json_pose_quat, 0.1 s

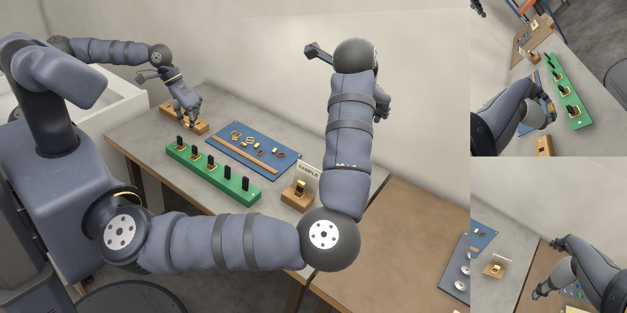R 579 -320 334, 0 0 -100, 100 0 0, 96, tips 15 -12 123, 21 106 124, 4 106 125, -13 107 122, -28 104 102. L 462 163 118, 1 1 -100, -18 98 1, 8, tips 15 -31 124, 15 -63 125, 7 -45 63, -10 -41 57, -21 -41 51. Base. Camera -74 -611 802, 53 54 -66, 73 -68 3
{"right": {"position": [0.579, -0.320, 0.334], "rotation": [0.000, -0.707, -0.707, 0.000], "gripper": 0.096, "thumb": [0.015, -0.012, 0.123], "index": [0.021, 0.106, 0.124], "middle": [0.004, 0.106, 0.125], "ring": [-0.013, 0.107, 0.122], "little": [-0.028, 0.104, 0.102]}, "left": {"position": [0.462, 0.163, 0.118], "rotation": [0.004, -0.091, 0.996, 0.003], "gripper": 0.008, "thumb": [0.015, -0.031, 0.124], "index": [0.015, -0.063, 0.125], "middle": [0.007, -0.045, 0.063], "ring": [-0.010, -0.041, 0.057], "little": [-0.021, -0.041, 0.051]}, "base": [0.000, 0.000, 0.000]}

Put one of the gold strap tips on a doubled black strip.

{"right": {"position": [0.579, -0.321, 0.333]}, "left": {"position": [0.436, 0.166, 0.111], "rotation": [-0.001, -0.063, 0.998, 0.004], "gripper": 0.000, "thumb": [0.016, -0.046, 0.120], "index": [0.017, -0.049, 0.120], "middle": [0.007, -0.044, 0.063], "ring": [-0.010, -0.042, 0.057]}}
